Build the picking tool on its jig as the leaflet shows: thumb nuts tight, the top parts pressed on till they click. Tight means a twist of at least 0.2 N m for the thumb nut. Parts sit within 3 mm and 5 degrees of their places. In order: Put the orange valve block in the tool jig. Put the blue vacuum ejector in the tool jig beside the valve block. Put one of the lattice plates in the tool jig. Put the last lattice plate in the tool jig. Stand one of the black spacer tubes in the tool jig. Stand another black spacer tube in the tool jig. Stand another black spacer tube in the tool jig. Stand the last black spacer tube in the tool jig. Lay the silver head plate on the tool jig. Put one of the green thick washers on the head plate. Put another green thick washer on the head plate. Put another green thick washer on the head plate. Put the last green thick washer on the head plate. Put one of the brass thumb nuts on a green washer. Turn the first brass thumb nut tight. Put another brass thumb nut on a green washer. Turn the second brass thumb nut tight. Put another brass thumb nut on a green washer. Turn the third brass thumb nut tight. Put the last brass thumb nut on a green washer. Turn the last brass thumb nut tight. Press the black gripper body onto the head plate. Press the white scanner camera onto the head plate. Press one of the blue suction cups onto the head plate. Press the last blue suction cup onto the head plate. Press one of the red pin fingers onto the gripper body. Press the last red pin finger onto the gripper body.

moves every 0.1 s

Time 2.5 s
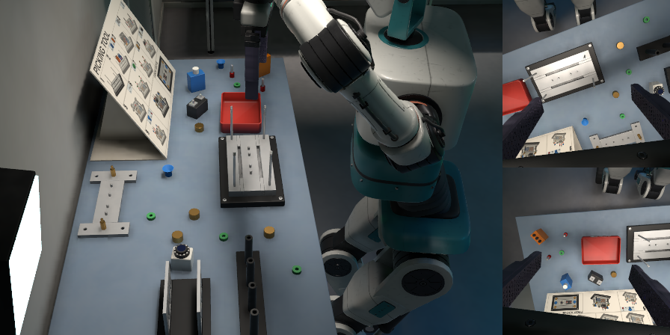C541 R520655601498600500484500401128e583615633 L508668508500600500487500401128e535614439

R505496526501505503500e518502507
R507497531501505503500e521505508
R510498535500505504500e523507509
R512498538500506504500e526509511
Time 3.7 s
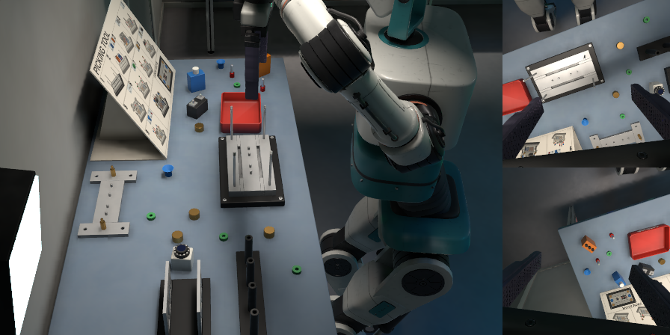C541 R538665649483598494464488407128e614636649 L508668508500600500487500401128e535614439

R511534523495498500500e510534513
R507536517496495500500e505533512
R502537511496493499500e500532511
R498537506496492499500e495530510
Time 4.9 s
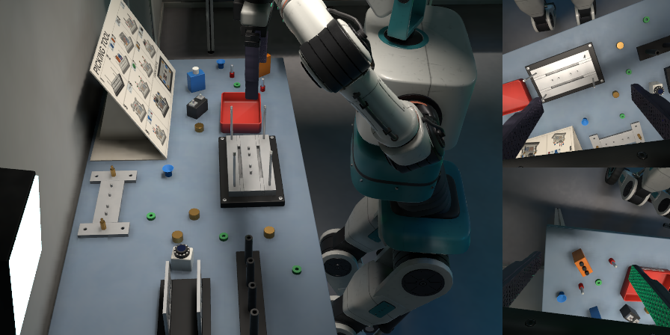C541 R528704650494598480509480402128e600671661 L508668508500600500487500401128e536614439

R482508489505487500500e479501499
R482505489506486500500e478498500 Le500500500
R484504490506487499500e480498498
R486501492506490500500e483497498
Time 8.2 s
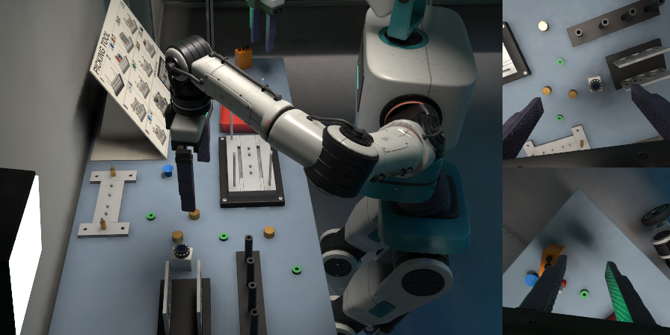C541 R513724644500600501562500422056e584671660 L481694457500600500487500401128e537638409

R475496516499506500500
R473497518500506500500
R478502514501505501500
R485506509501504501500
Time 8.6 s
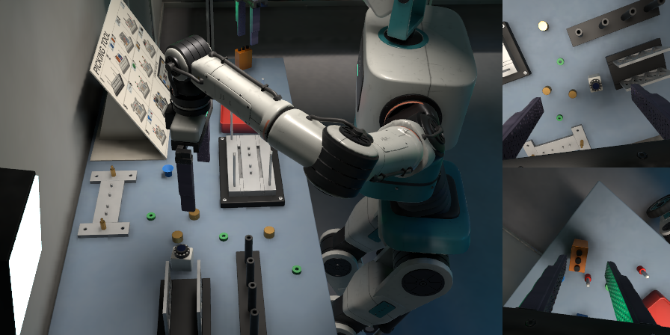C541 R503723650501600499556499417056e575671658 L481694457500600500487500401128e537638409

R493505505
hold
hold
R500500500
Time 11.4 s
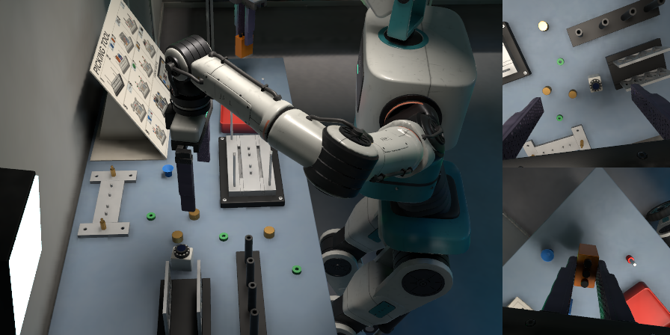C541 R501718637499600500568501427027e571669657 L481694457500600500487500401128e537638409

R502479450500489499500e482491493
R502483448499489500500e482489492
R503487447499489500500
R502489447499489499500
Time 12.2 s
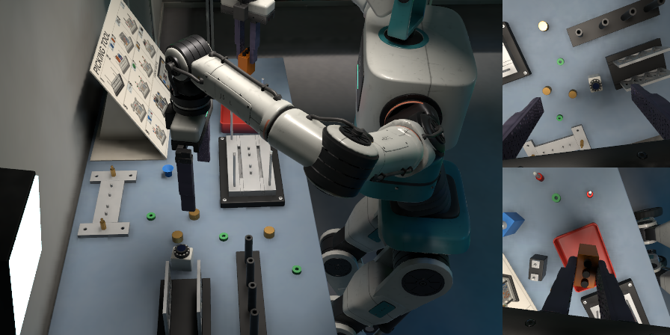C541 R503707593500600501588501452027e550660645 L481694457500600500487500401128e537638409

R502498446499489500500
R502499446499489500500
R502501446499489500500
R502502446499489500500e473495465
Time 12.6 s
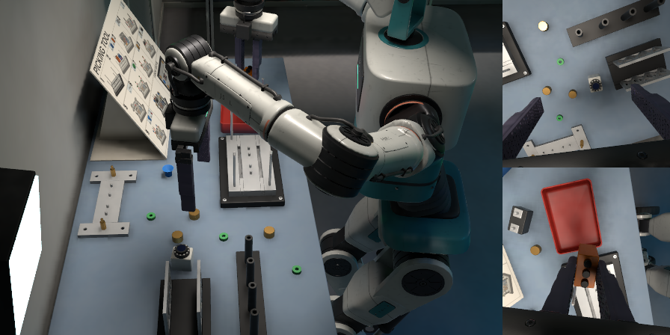C541 R504707566500600501595500470027e537657631 L481694457500600500487500401128e537638409

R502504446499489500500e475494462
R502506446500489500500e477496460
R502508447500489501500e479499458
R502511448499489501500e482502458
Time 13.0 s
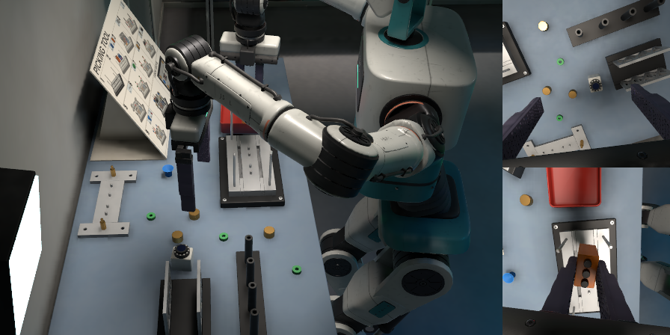C541 R505709542500600501599500486027e526655612 L481694457500600500487500401128e537638409

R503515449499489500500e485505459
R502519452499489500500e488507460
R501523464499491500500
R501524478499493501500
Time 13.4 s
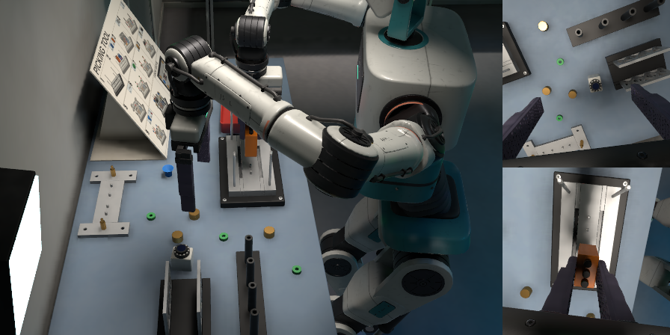C541 R506718522501600501600499502027e520659595 L481694457500600500487500401128e537638409

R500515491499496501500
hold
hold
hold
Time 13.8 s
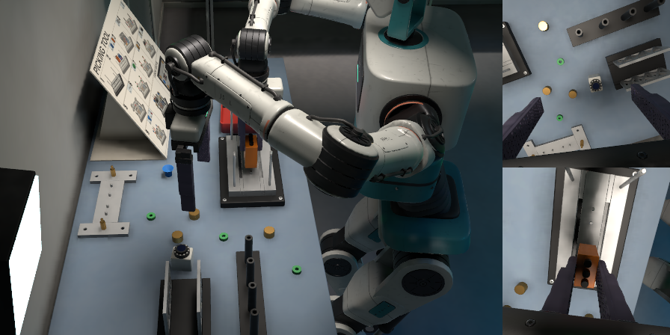C541 R506722519500600500600500506027e520661593 L481694457500600500487500401128e537638409

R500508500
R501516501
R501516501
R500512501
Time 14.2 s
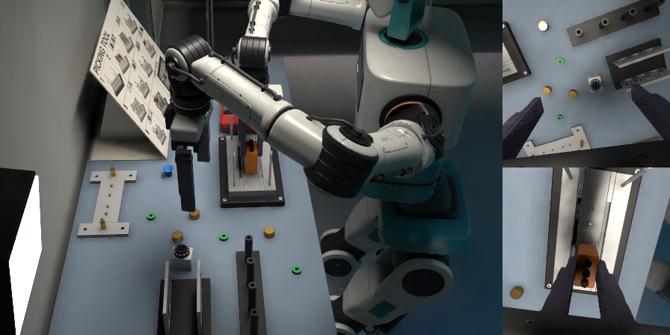C541 R506727520500600500600500506027e519664594 L481694457500600500487500401128e537638409

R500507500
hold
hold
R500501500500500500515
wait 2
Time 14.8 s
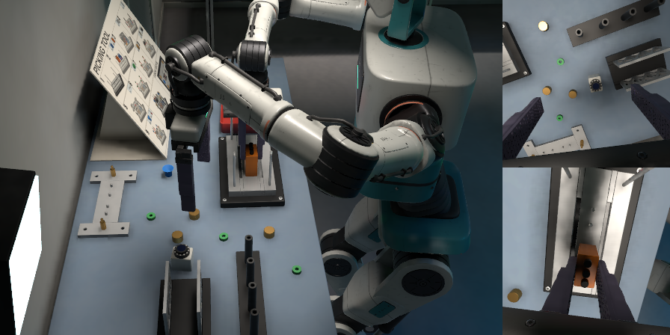C541 R506729520500600500600500506027e519665594 L481694457500600500487500401128e537638409

hold
hold
hold
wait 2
R500490500
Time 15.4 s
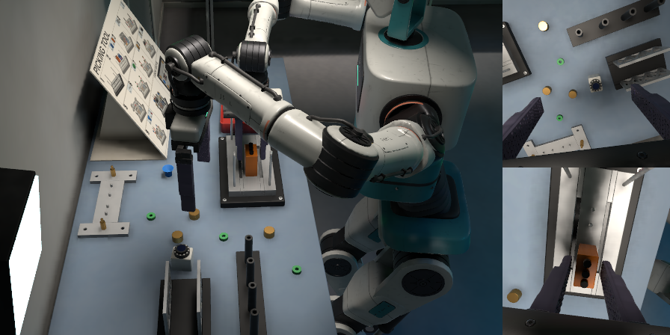C541 R506729520500600500600500506042e519665594 L481694457500600500487500401128e537638409

R500473500500501500500
R496463508500505500514
R491463522500510500500
R486471536500514499500e509483528
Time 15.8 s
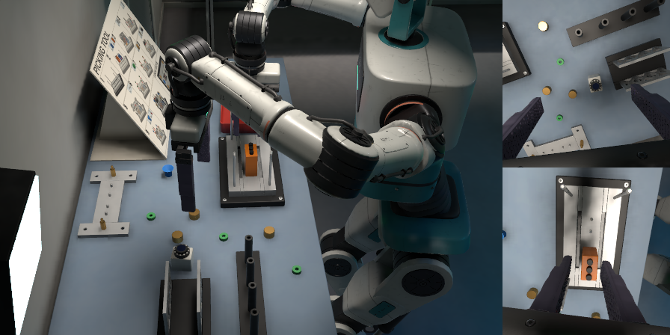C541 R504715524499600500600501498042e521658597 L481694457500600500487500401128e537638409

R483483544500515499500
R481492548501515500500
R481497549501515500500
R481500549500515500500
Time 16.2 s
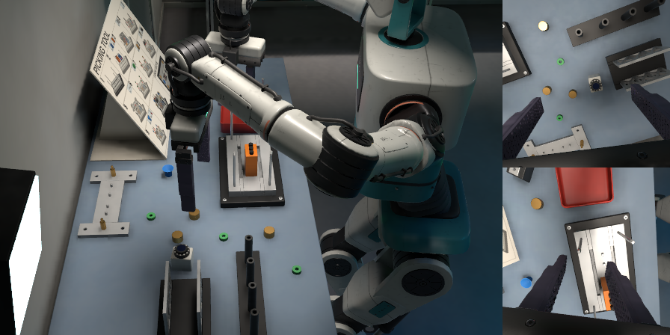C541 R496710545500600500597500475056e526656613 L481694457500600500487500401128e537638409

R480502549500515500500
R480503550501516500500
R481505549501515500500e515502525
R481507548501515500500
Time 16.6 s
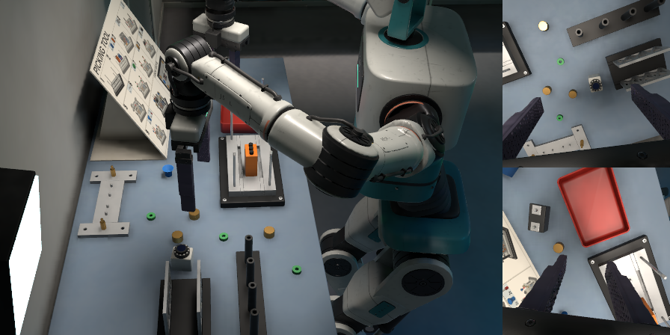C541 R486712570500600500587500450056e532659626 L481694457500600500487500401128e537638409

R480507548501515500500
R481509549500515500500
R481509549500515501500
R481509548501515501500
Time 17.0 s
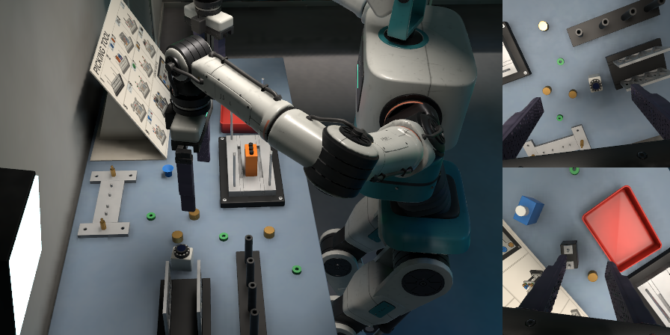C541 R478715591500600499572500431056e538662634 L481694457500600500487500401128e537638409

R481511547501515500500e507503508
R480512548501515500500e506502506
R481512548500515501500
R483514543500514501500
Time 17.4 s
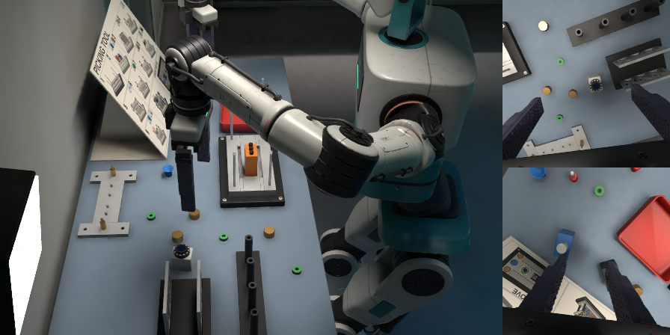C541 R470720610500600499557499418056e540664636 L481694457500600500487500401128e537638409

R486514534501511500500
R491510520501507500500
R496504508501503501500
hold
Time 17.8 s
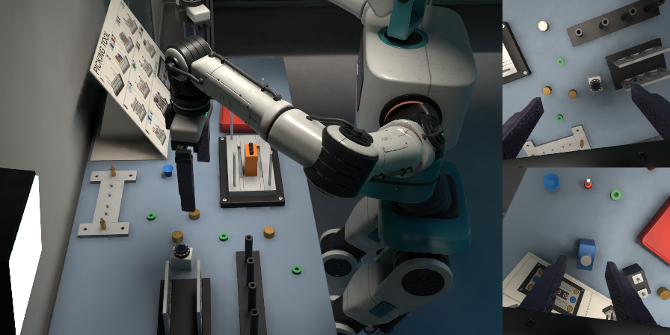C541 R466724620500600500546500411056e539666636 L481694457500600500487500401128e537638409

hold
hold
hold
R500514499
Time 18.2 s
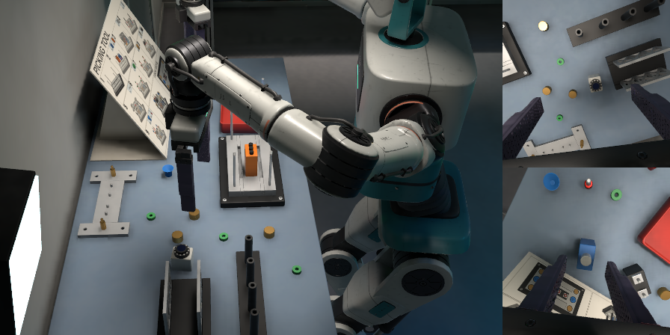C541 R466725620500600500547500412056e539666636 L481694457500600500487500401128e537638409

R499528499500501500500
R499531500
R500526500
R500515499
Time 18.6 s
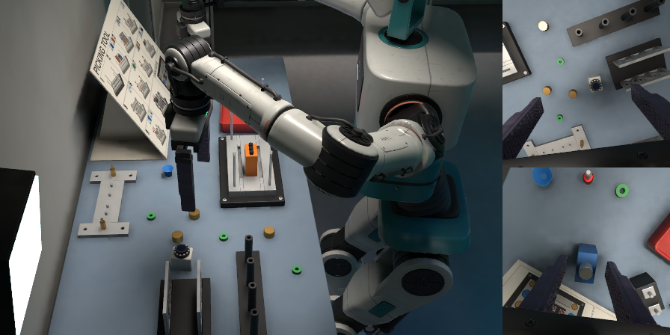C541 R466738620500600500546500411056e539671636 L481694457500600500487500401128e537638409

R500504499
hold
R500500500500500500460
R500500500500500500460
R500500500500500500460
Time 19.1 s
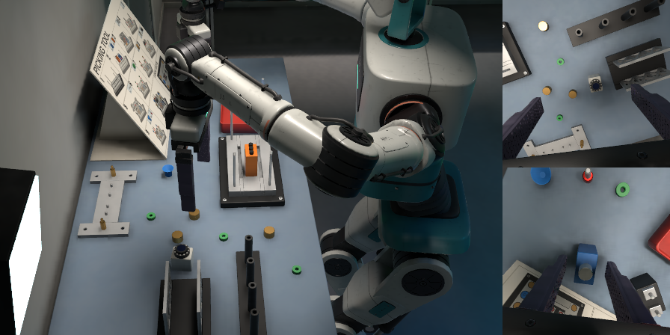C541 R466738620500600500546500411053e539672637 L481694457500600500487500401128e537638409

R500500500500500500460
R500500500500500500469
hold
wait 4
R513489498500494500500e511492510
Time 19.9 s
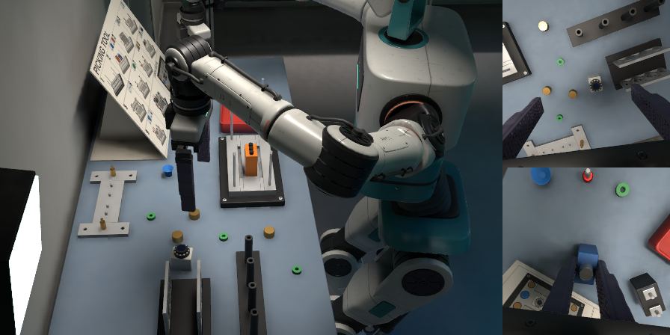C541 R466738620500600500546500411027e539672637 L481694457500600500487500401128e537638409

R526478494500487500500e519488518
R533472486500482500500e521488518
R536473476500478499500
R534475467500477499500
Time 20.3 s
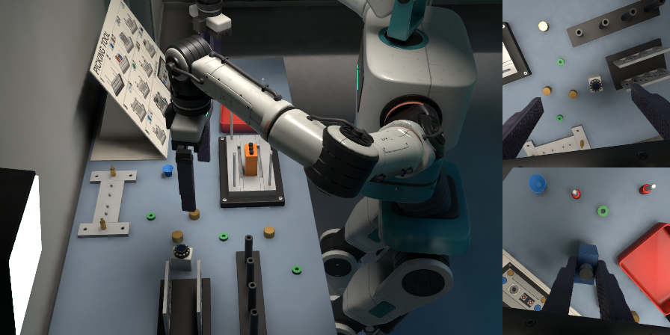C541 R480727614499600501567501426027e548667644 L481694457500600500487500401128e537638409

R529474461499477499500
R525475457499477499500
R522478454500477499500
R519480452500477499500e486488487
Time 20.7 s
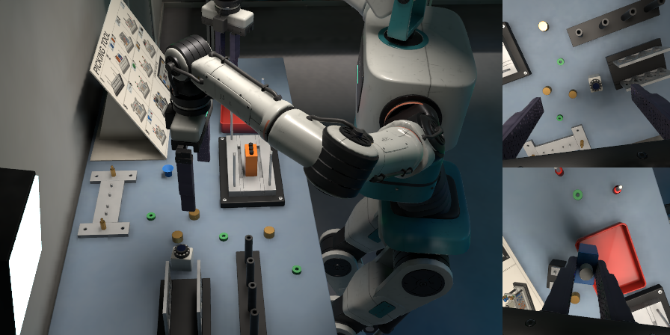C541 R491717595499600501589501454027e547663643 L481694457500600500487500401128e537638409

R518482451499476499500e484487484
R516484450499477499500
R514486449500478500500
R512488449500479500500
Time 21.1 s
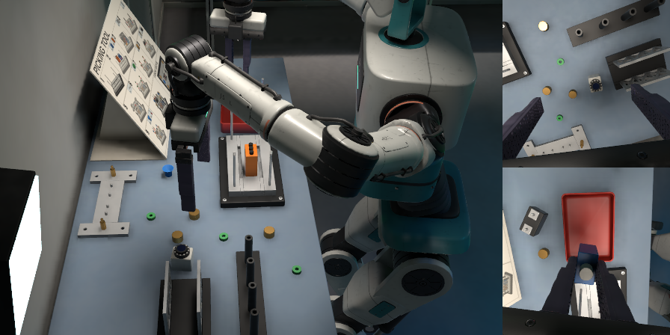C541 R498710573500600501599500488027e539658634 L481694457500600500487500401128e537638409

R512492448499481500500
R511497447499489500500e479492467
R510503448e480493464
R508514451e482500466
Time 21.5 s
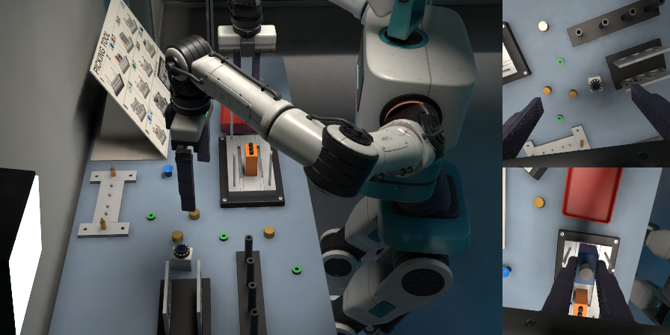C541 R503708553500600501600500506027e529655618 L481694457500600500487500401128e537638409

R506525457
R503530472499500500500
R501529487
R501518496
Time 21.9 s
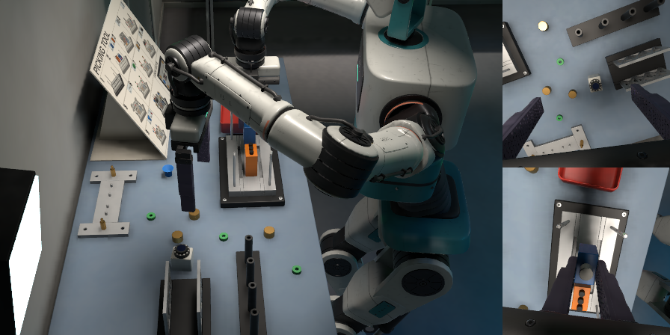C541 R505720536500600500600500506027e524660609 L481694457500600500487500401128e537638409

hold
R499500500
hold
R500501500
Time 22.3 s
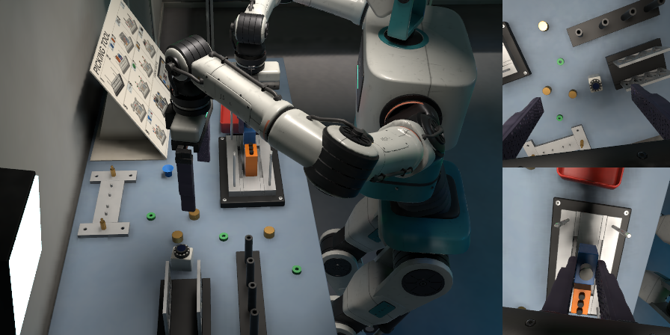C541 R505722536500600500600500506027e523661609 L481694457500600500487500401128e537638409

R500508501
R500515501500499500500
R500516501
R500513501
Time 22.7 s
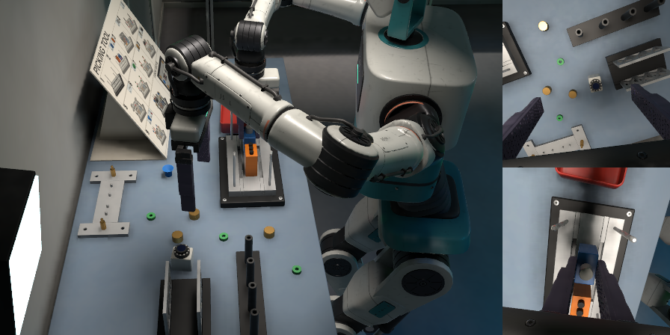C541 R505726536500600500600500507027e523664609 L481694457500600500487500401128e537638409

R500507500
hold
hold
R500501500500500500515
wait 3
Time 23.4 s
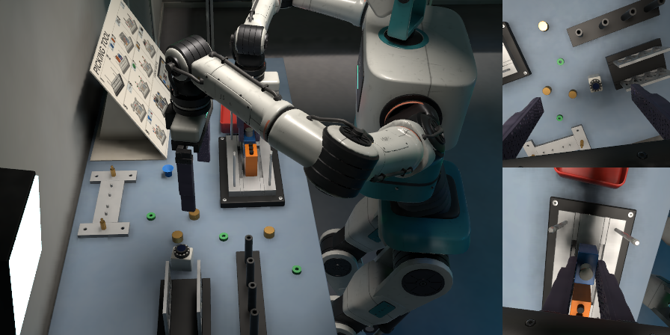C541 R505729537500600500600500507027e523665609 L481694457500600500487500401128e537638409

hold
hold
hold
hold
R500491500 L498503494500506500460
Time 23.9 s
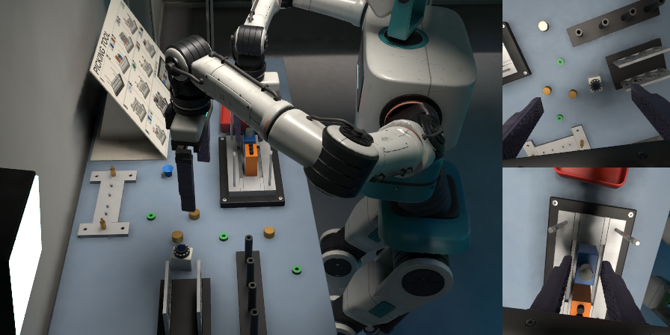C541 R505729537500600500600500507042e523665609 L480694457500600500486500401128e537638409

R500474500e502484499 L494509485500516500460
R500460505e505476503 L490515476500525500460
R501455513 L489518471500530500460
R502457524 L488520470500533500460
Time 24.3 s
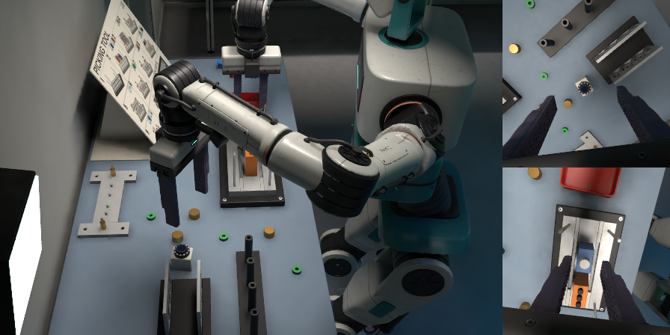C541 R505714539500600500600500507042e525656611 L477700448500600500454500411088e538644405

R503462533 L488520469500534501460e504513491
R504469540e521482530 L488520469499533501460
R505475545e526482533 L488520470499533501474
R504480547e527490534 L488522470500534500500
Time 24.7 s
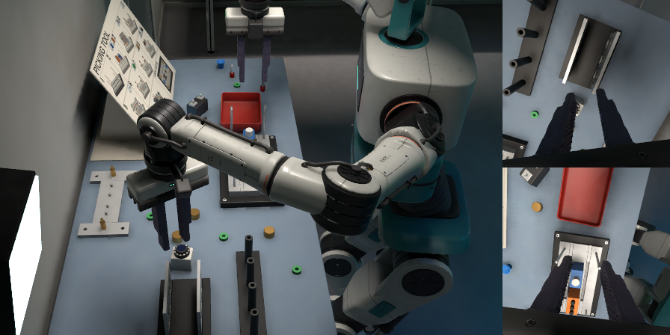C541 R507699556499600500600501507042e535649624 L472709434500600500416500446030e539649402

R504484549e530491533 L488522471500534500500
R505487550e532492531 L490521475499530501500
R505489550e533496529 L493518482499524501500
R505492551e533499527 L496513489500516501500
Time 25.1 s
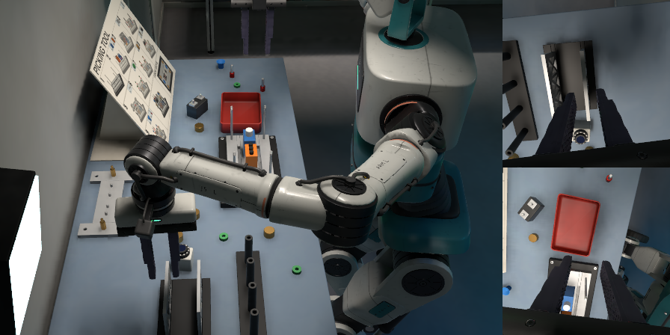C541 R509692581500600499600500507042e549646639 L467719422500600500400500491030e539654401

R505494551e531505525
R505496551e529509522 L500501499499501500500
R504498552e530507519 L500500500499500500500
R504500552e530506517
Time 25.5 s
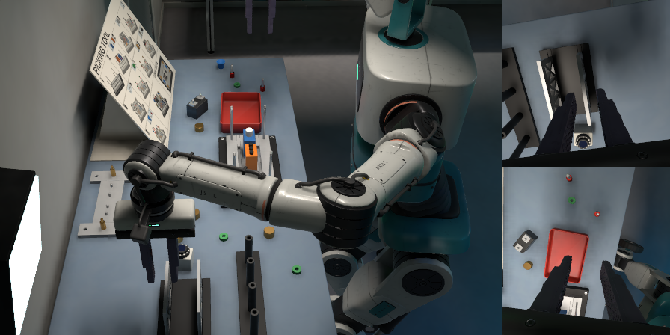C541 R511691605500600499600500507042e563649650 L467720422500600500400500494030e539655400

R505502551e528509515 L500499500
R504504546
R503507537
R502506523
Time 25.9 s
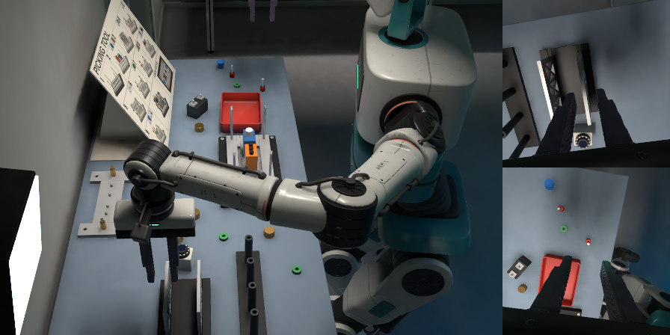C541 R513693623500600499600500507042e574654655 L467719422500600500400500494030e539654400

R501503509
hold
hold
hold
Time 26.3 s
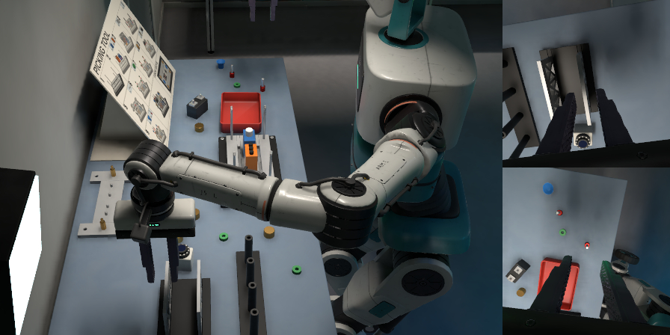C541 R513693624500600500600500507042e575655656 L467719422500600500400500494030e539654400

R500500500 L501509500
L502517499
L502518499
L501513500
